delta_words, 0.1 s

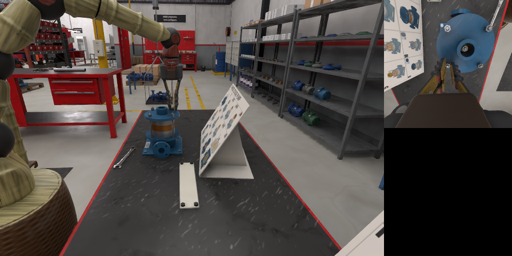R -85 250 929, 1 100 3, -100 1 -10, 11. Camera 435, 0 36 93, 100 -1 0

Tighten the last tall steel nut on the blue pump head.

R right 1 up 1 near 3 tipnear 1 cw 1 open 11
